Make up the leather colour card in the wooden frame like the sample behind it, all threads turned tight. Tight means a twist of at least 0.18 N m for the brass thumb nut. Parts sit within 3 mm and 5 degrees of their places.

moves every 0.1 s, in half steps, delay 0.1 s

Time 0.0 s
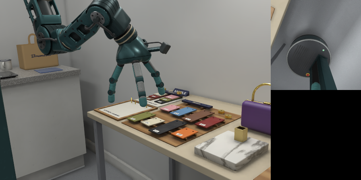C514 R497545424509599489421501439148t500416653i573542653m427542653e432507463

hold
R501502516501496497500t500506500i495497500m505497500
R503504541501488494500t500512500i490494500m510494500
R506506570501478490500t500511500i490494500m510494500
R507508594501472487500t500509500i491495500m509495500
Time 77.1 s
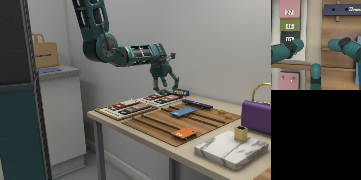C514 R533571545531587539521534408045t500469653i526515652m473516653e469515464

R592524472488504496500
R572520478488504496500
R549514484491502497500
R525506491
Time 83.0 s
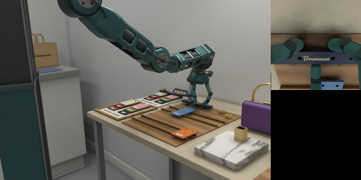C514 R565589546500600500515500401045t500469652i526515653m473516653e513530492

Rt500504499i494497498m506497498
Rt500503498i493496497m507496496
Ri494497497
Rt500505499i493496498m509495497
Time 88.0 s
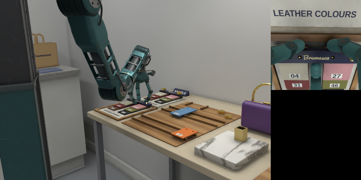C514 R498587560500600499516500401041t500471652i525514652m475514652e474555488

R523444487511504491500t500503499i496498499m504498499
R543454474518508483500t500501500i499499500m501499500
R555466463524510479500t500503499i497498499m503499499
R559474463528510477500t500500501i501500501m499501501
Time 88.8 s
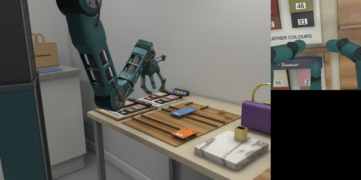C514 R518572549526593527508526404037t500473653i523514653m477514653e472560475

R580486451526512481500
R590490447522514483500
R594498447517516489500
R594506447513516494500
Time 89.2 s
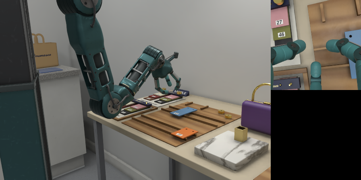C514 R536569539540583540504542409037t500473653i524514653m477514653e469562465

R595510448506516498500
R594514450498516501500
R594518450493516504500
R592524451491518508500
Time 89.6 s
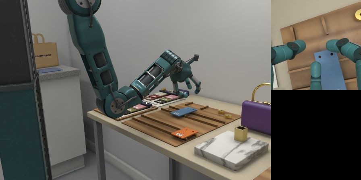C514 R556571528545581537494544411037t500473653i524514653m477514653e475561463

R589526453488518511500
R582526457485516510500
R564520467488512508500
R544514476492510506500
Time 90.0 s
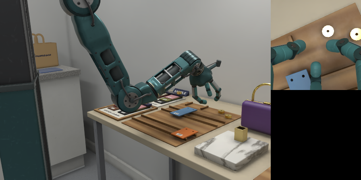C514 R574577518542587525480536409037t500473653i524514653m477514653e487557466

R523506487
hold
hold
hold
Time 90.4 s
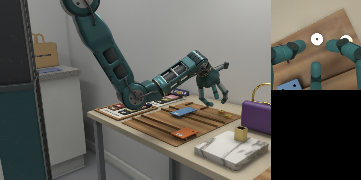C514 R578578516541588521476533409037t500473653i524514653m477514653e492555466

hold
R504504502496500508500
R509508503491500516500
R516510506488500522500
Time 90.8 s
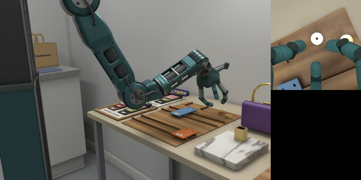C514 R578579516538590520475531408037t500473653i524514653m477514653e492555467

R517512508486500526500
R518512509486500529500
R517512508486500529500
R516514506486500529500
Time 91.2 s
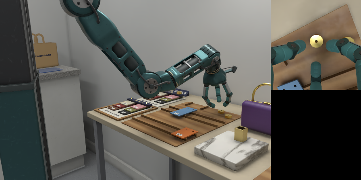C514 R581582518520597510471516406037t500473653i524514653m477514653e504548471

R516514506486500526500
R513520506488500522500
R511526505491500516500
R504530502496500508500
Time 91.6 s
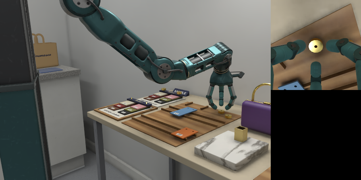C514 R584585518502600501469502405037t500473653i524514653m477514653e515536477

R501530502499500503500
R500520500
hold
hold
